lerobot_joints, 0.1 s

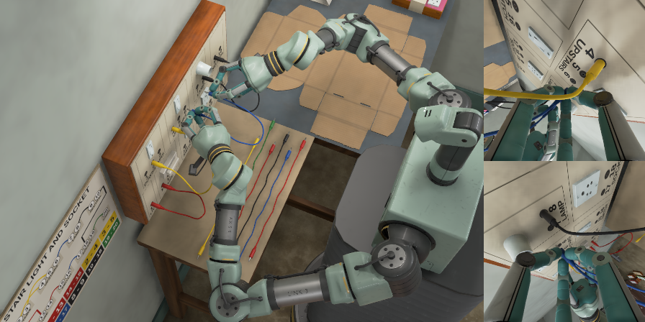R joints 76 37 -54 117 77 -78 -61, 598 -55 365, 70 56 -43, -71 55 -43, 8, tips 0 -13 146, 11 4 144, -10 4 143. L joints 69 34 -54 114 60 -61 -55, 619 20 353, 71 -65 -26, 70 66 26, 7, tips 0 13 146, 11 -3 144, -10 -3 143. Torso joints 365. Base. Camera 155 766 1660, 20 -45 -87, -91 -41 0
{"right_j1.pos": 76.1, "right_j2.pos": 36.7, "right_j3.pos": -53.9, "right_j4.pos": 116.7, "right_j5.pos": 76.6, "right_j6.pos": -78.3, "right_j7.pos": -60.8, "right_grip.pos": 5, "right_thumb_x.pos": 0.0, "right_thumb_y.pos": -13.4, "right_thumb_z.pos": 146.5, "right_index_x.pos": 10.6, "right_index_y.pos": 3.7, "right_index_z.pos": 143.7, "right_middle_x.pos": -10.3, "right_middle_y.pos": 3.6, "right_middle_z.pos": 143.4, "left_j1.pos": 68.6, "left_j2.pos": 33.7, "left_j3.pos": -54.0, "left_j4.pos": 113.9, "left_j5.pos": 60.4, "left_j6.pos": -61.3, "left_j7.pos": -55.3, "left_grip.pos": 5, "left_thumb_x.pos": 0.0, "left_thumb_y.pos": 13.0, "left_thumb_z.pos": 146.0, "left_index_x.pos": 10.9, "left_index_y.pos": -3.1, "left_index_z.pos": 144.1, "left_middle_x.pos": -10.0, "left_middle_y.pos": -3.0, "left_middle_z.pos": 143.3, "t1.pos": 364.9, "forward.pos": 0.0, "left.pos": 0.0, "turn_left.pos": 0.0}

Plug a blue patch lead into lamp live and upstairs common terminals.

{"right_j1.pos": 75.7, "right_j2.pos": 37.0, "right_j3.pos": -54.0, "right_j4.pos": 116.8, "right_j5.pos": 76.5, "right_j6.pos": -78.1, "right_j7.pos": -61.0, "right_grip.pos": 0, "right_thumb_x.pos": 0.0, "right_thumb_y.pos": -13.3, "right_thumb_z.pos": 146.5, "right_index_x.pos": 0.7, "right_index_y.pos": 2.4, "right_index_z.pos": 139.1, "right_middle_x.pos": -1.2, "right_middle_y.pos": 3.1, "right_middle_z.pos": 139.1, "left_j1.pos": 68.8, "left_j2.pos": 33.6, "left_j3.pos": -54.0, "left_j4.pos": 113.8, "left_j5.pos": 60.9, "left_j6.pos": -61.5, "left_j7.pos": -54.9, "left_grip.pos": 0, "left_thumb_x.pos": 0.0, "left_thumb_y.pos": 13.6, "left_thumb_z.pos": 146.4, "left_index_x.pos": 1.9, "left_index_y.pos": -2.0, "left_index_z.pos": 139.9, "left_middle_x.pos": -1.1, "left_middle_y.pos": -2.3, "left_middle_z.pos": 138.9, "t1.pos": 364.9, "forward.pos": 0.2, "left.pos": 0.0, "turn_left.pos": 0.0}
